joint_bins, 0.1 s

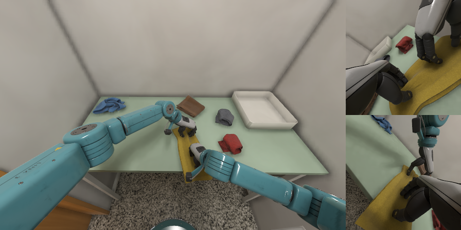R joints 25 36 -57 129 3 -86 60, 380 -124 821, 0 0 -100, 100 9 0, 42, tips 15 18 125, 21 75 125, 4 76 125. L joints 72 -4 -83 46 92 -49 -46, 519 -113 821, 0 -1 -100, -9 100 -1, 23, tips 15 -28 124, 21 -66 125, 4 -65 125. Torso joints 309. Base. Head -5 46. Camera 148 -7 1365, 69 -6 -72, -9 -100 0

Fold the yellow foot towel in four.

127 130 127 134 122 127 128 124 128 128 128 128 128 128 128 128 128 130 133 129 137 127 128 135 90 128 130 128 128 127 128 128 126 128 128 128 128 128 128 128
